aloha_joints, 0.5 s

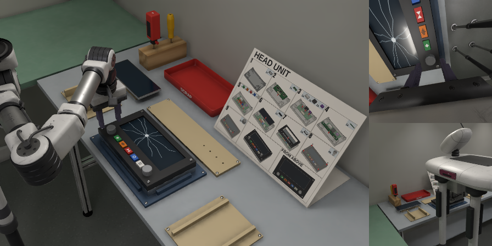R joints 99 90 -79 143 -81 96 -46, 499 -136 954, 0 0 -100, -100 0 0, 47. Torso joints 641. Base. Camera 99 -1079 1804, 45 61 -65, 81 -58 1
[1.725, 1.579, -1.375, 2.489, -1.406, 1.681, -0.800, 0.42, 0.641, 0.000, 0.000, 0.000]

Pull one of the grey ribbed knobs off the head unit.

[1.727, 1.563, -1.424, 2.495, -1.458, 1.664, -0.802, 0.42, 0.641, 0.000, 0.000, 0.000]
